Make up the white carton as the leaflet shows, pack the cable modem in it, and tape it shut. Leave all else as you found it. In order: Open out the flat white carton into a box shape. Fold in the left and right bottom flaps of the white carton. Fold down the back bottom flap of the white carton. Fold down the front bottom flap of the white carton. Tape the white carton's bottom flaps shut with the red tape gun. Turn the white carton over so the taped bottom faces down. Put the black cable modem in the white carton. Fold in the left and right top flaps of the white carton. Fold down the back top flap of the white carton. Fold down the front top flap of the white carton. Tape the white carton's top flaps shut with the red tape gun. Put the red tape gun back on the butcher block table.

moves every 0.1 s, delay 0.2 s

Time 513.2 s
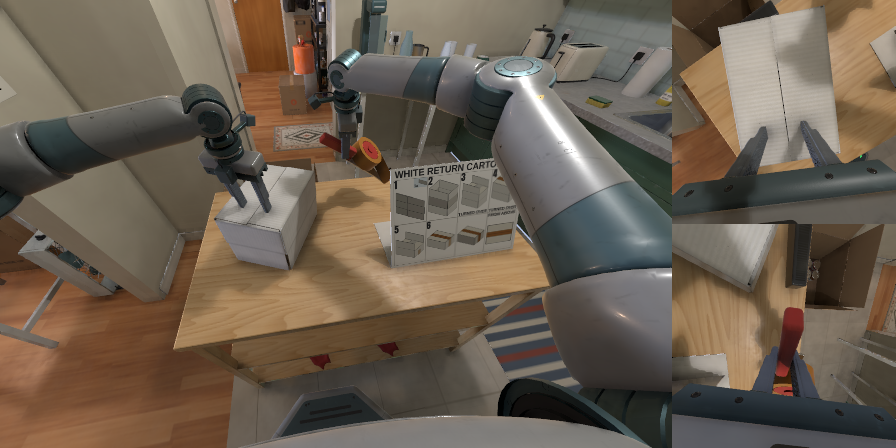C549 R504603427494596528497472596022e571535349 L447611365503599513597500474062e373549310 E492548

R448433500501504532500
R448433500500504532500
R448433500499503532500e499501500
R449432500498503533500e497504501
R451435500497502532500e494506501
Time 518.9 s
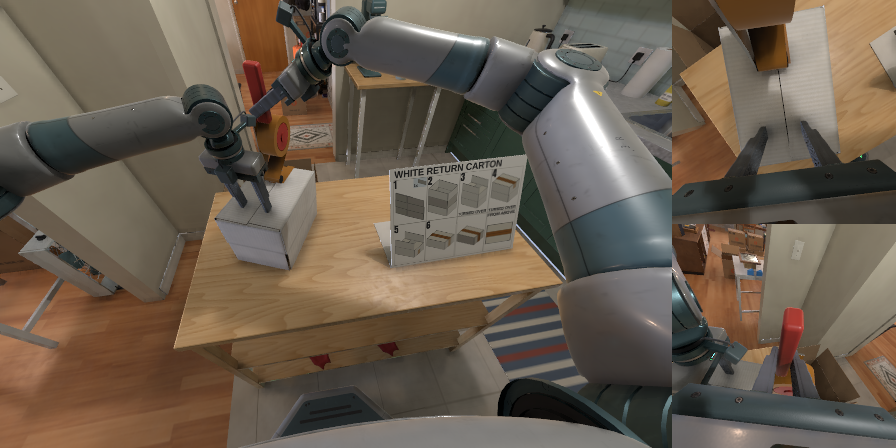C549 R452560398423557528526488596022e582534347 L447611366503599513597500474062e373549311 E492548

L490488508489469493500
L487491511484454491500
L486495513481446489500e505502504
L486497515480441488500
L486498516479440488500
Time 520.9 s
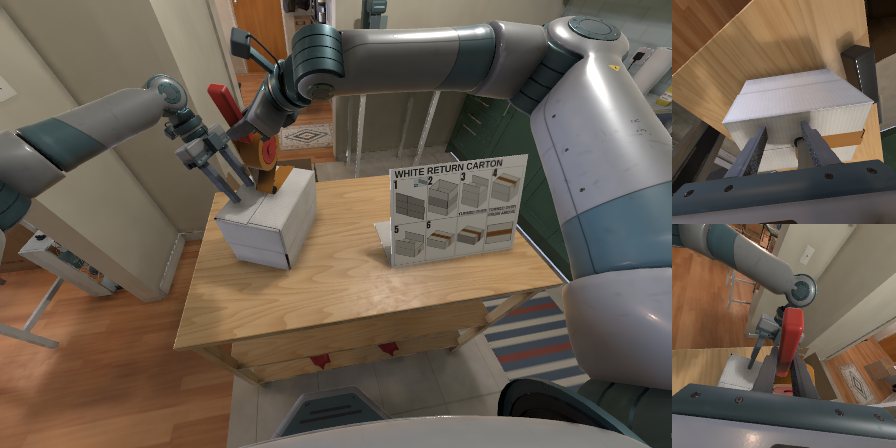C549 R444561369428554544525460588022e577524346 L435610379540591490526500597062e372554309 E492548

R481513435515499496500e447493502
R482515435514500496500e439494500
R482516435514500496500e432494497
R483517436514500496500e425495493
R483517438514500496500e422495489 L501508499500500501500
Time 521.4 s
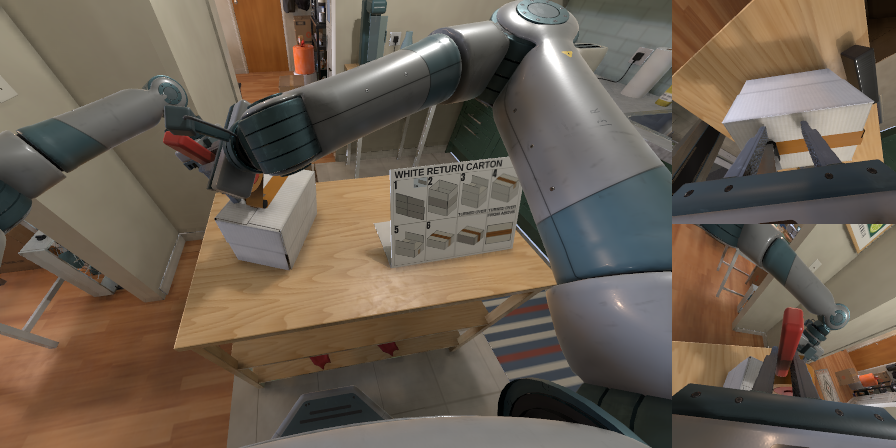C549 R438565346431547555522441578022e562521347 L435610379540591490526500597062e372554309 E492548

R485515446511500497500e429498487
R488512456507500498500e442500486
R492511467504500499500
R495512475502499500500
R497514483500499500500
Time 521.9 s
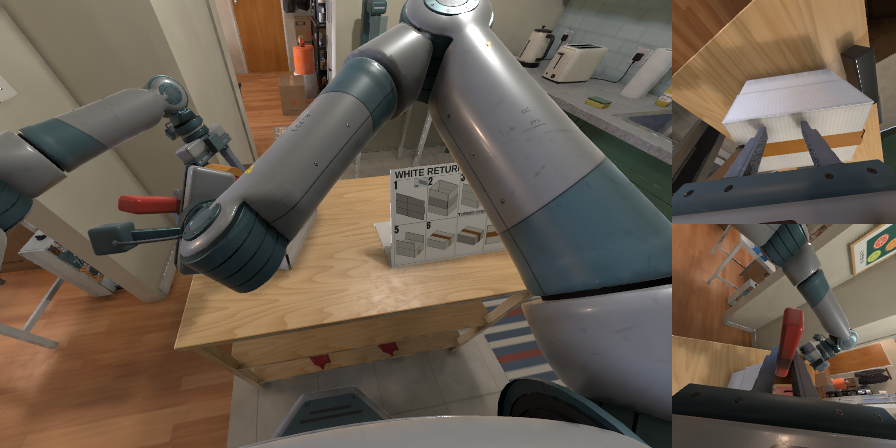C549 R432571324434539564518425564022e530518341 L436610379540591490526500597062e372554310 E492548

R498517490
R500520499
R502519506
R502519506
R503520505
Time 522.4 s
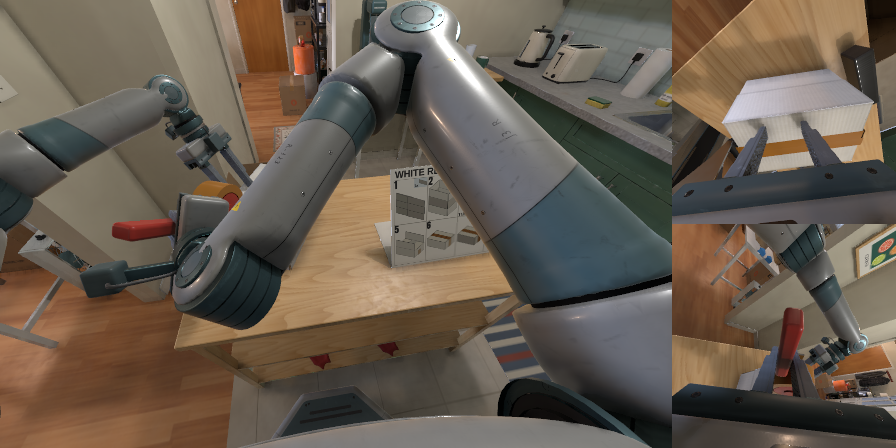C549 R431577320433540562517427566022e525523341 L436610379540591489525500597062e372554309 E492548

R503521507501500500500e500515503
R503518510499500501500
R505507517493500502500
R508494525488501503500
R509485529484501504500
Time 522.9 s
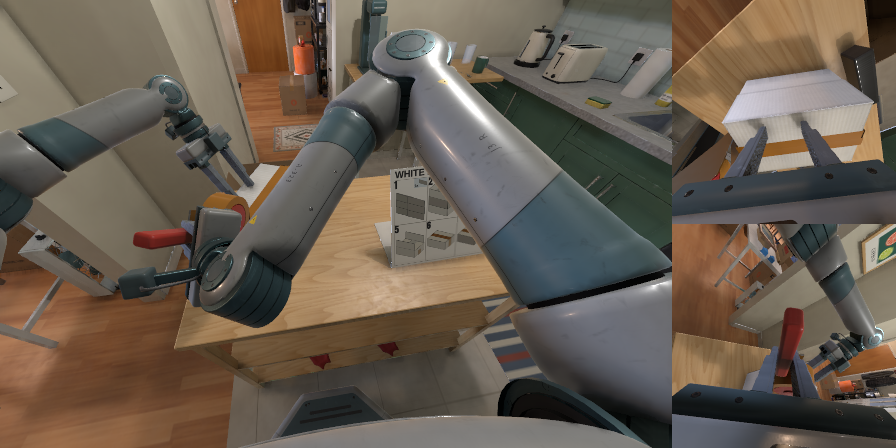C549 R432585322432542559518431570022e528529344 L436610379540591490525500597062e373554310 E492548

R510482531483501504500
R509483530484501504500e553497507
R508485528486501504500
R507489523490501503500
R505493517495501502500
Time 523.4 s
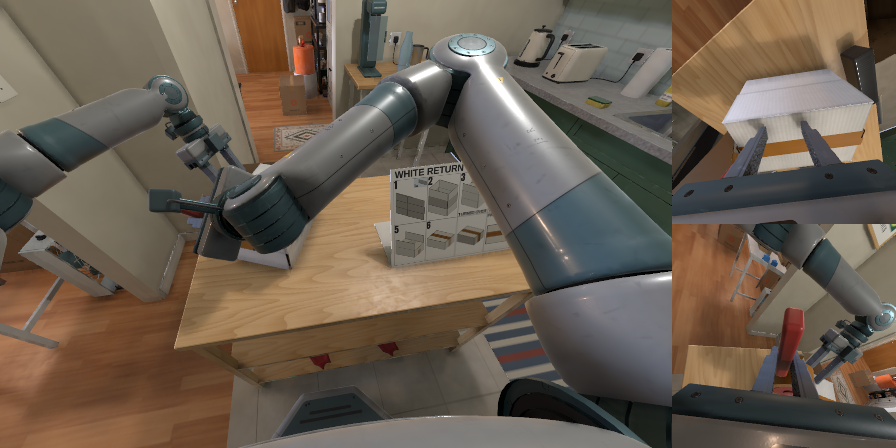C549 R434580332428552546521453586022e550530349 L436610379540591490525500597062e372554310 E492548

R502495506498501501500
R499494498498501500500
R499482496495502501500
R500467498491502502500
R502451505488501504500
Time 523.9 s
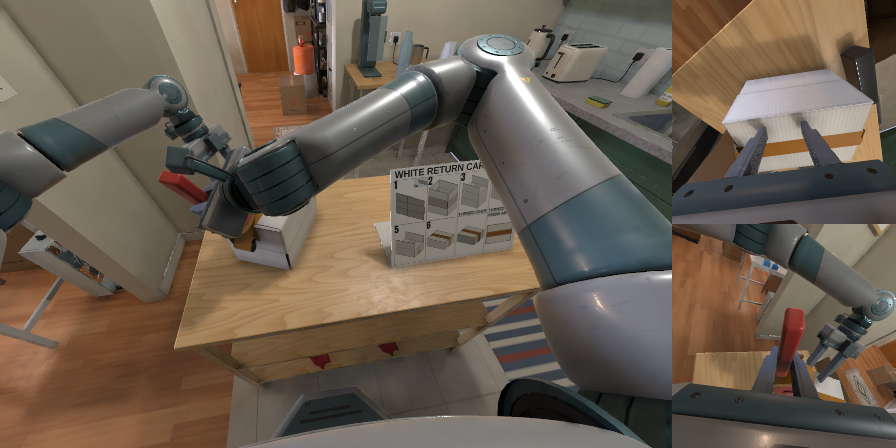C549 R435578334427554542523461589022e556530349 L436610379540591490525500597062e372554309 E492548

R505444513489500504500e528470491
R505454513492500504500
R504471508
R502487503499500501500
hold
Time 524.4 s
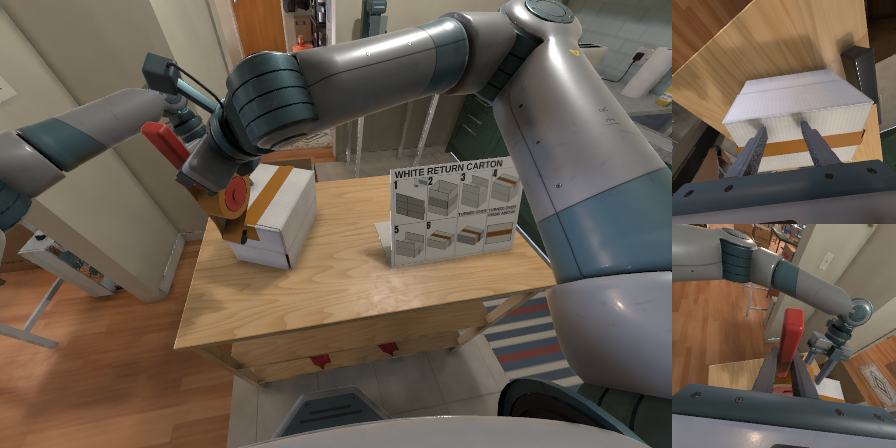C549 R436561337426557535525476594022e563520346 L435610379540591490525500597062e372554309 E492548

hold
hold
R515488513499500501500
R529479527498500501500
R544475542497500501500
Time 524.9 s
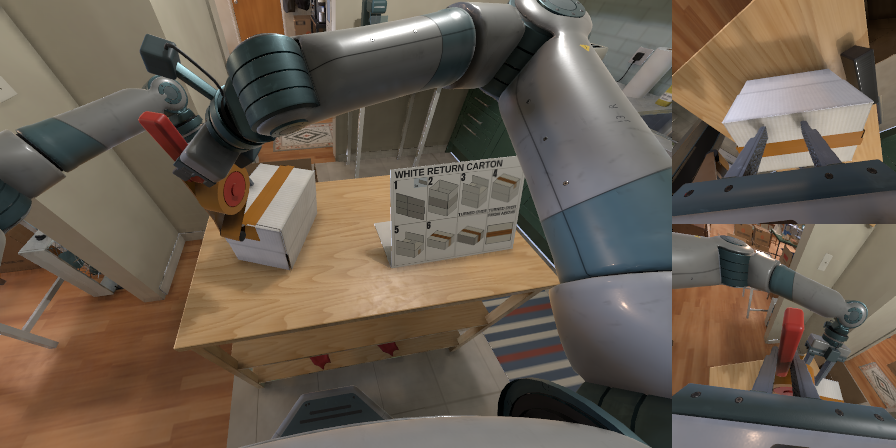C549 R436559337426557534525476594022e565519346 L436610379540591490525500597062e372554309 E492548

R551479548497500501500
R553485551496500502500e565508488
R553490552496500502500
R554493553496500502500
R552495550497501501500
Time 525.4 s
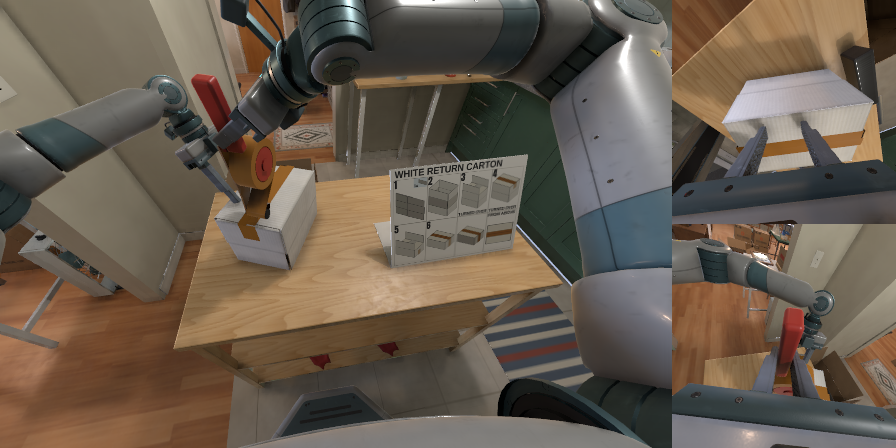C549 R452553353425558531525482595022e584520343 L435610379540591490525500597062e372554309 E492548

R538496537
R522497521
hold
R502498502
hold
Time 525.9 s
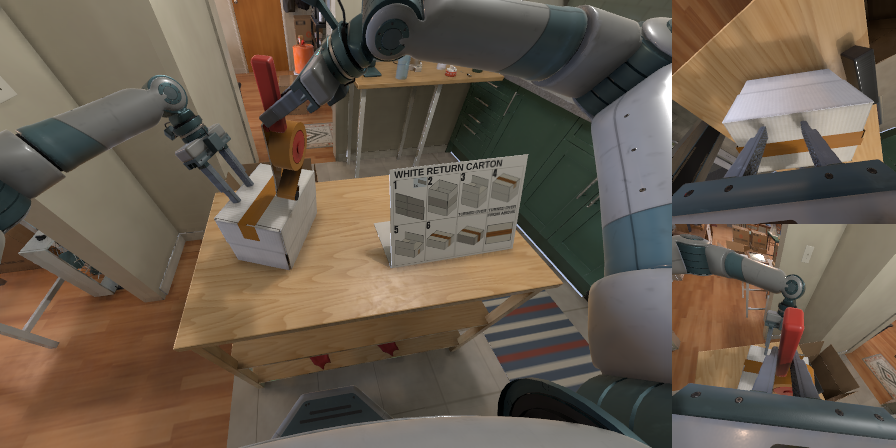C549 R467551368424558529526486596022e601525339 L435610378540591490525500597062e371554309 E492548

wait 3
R499498500
hold
hold
R500499500
hold
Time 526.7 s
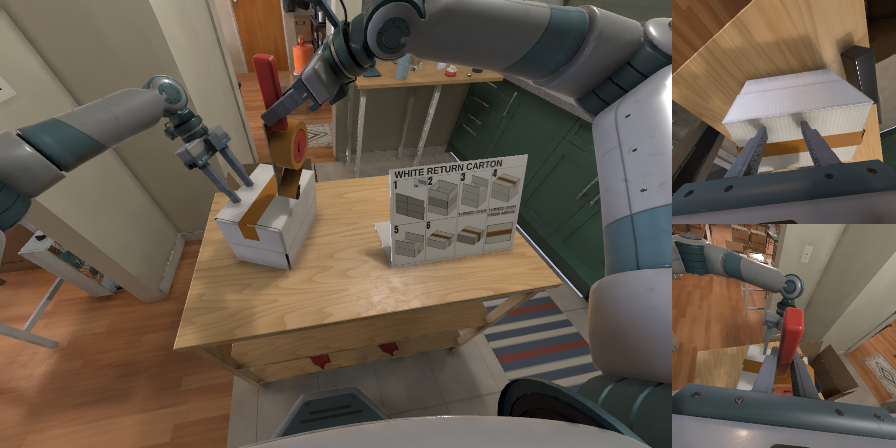C549 R467551369424558529526486595022e601525339 L435610379540591490525500597062e372554309 E492548

hold
R509511518500498492500
R518523536499497484500
R527535550498496476500
R532542553498495474500
R535545551499495473500e473500510
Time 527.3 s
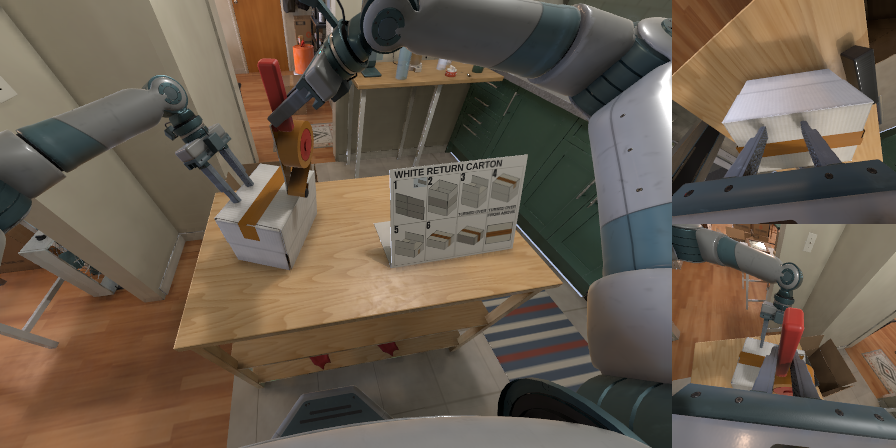C549 R470555375430566527523484596022e600525339 L435610379540591490525500597062e372554309 E492548

R538548548499495473500e471500510
R540549546499495472500e469501510
R542550543499495472500e466503511 L500506499
R544552540499495471500e465506511 L500500499
R546553538499495471500e464509511 L500492499
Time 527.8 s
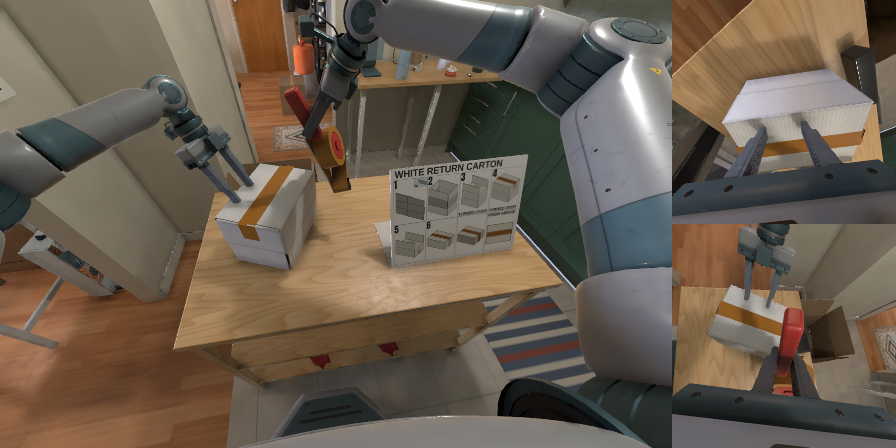C549 R484574395456587521510481598022e590525343 L435610378540591490525500597062e372554309 E492548

R547553535499495471500e463509510 L501484498
R548553532499496471500e462513510 L501476498
R550553528499496471500e461516510 L500473498
R550554525499496471500e460519509 L496475499503501499488
R551554523499495471500 L485484506515501494500
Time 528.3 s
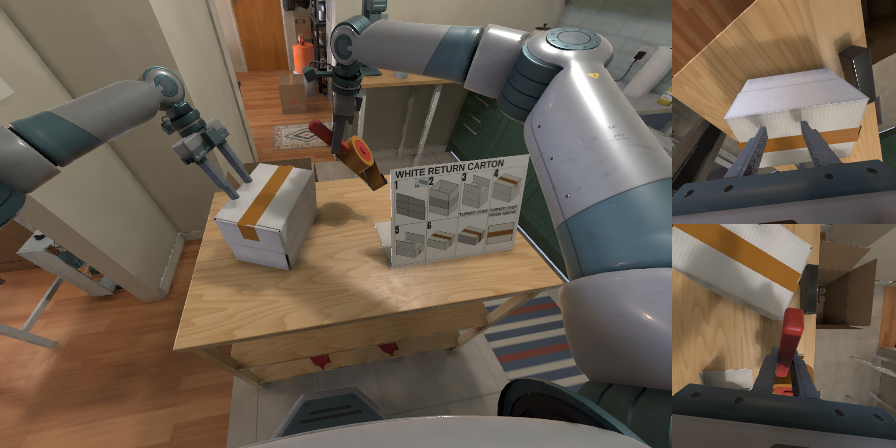C549 R503597410494599516495484599022e576529346 L436605378539591489525500597062e372551308 E492548

R551555522499495471500 L473495513530502488500
R551555521499495471500 L461503519543503483500
R549553519499495471500 L456507520550503481500
R547551518499495472500 L461512518551503481500e450552423
R545548516500495473500 L470518515550503482500e462551428
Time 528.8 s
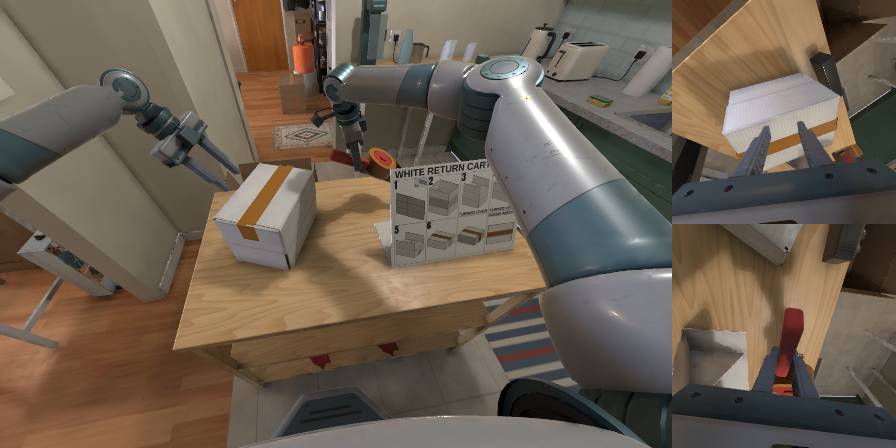C549 R523620419529595513483491598022e563540349 L426603383553582521525462589050e356558291 E492548

R539544514500496477500 L481523511545502484500
R530539510501497483500 L489526508539501487500
R522535507501498488500 L495528505534501488500
R516534505501498491500 L498528503530501489500
R511540502501499493500 L499522502522500492500
